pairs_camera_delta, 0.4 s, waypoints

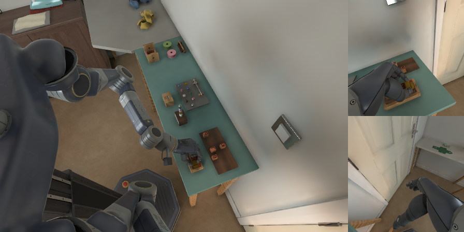R 141 370 487, 37 9 93, 51 82 -28, 96, tips 15 -12 123, 21 106 124, 4 106 125, -13 107 122, -28 104 102. L 88 194 810, 30 73 61, -92 39 -1, 8, tips 15 -30 124, 16 -61 125, 7 -45 62, -10 -42 56, -22 -42 51. Base. Camera 855, -8 -50 -86

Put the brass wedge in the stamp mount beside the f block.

L: position x=+3 y=+1 z=+4 rotation rx=-2.2 ry=-5.0 rz=+3.0 grip=-8 thumb thumb_x=+2 thumb_y=-16 thumb_z=-5 index index_x=+3 index_y=+16 index_z=-6 middle middle_x=+0 middle_y=+0 middle_z=+0 ring ring_x=+0 ring_y=+0 ring_z=+0 little little_x=+0 little_y=+0 little_z=+0 | base forward=-1 left=+0 turn_left=+0.0
